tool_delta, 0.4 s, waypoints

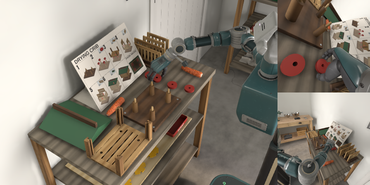R 82 1222 1447, -14 97 20, -86 -2 -51, 60, tips 15 10 125, 24 85 125, 7 84 125, -10 40 66, -22 39 60. Base. Camera 2063, -1 68 73, 100 2 0

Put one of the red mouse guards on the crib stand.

R500500500500500500491t500504500i500495500m499495500r500500500l501500499 B500500500
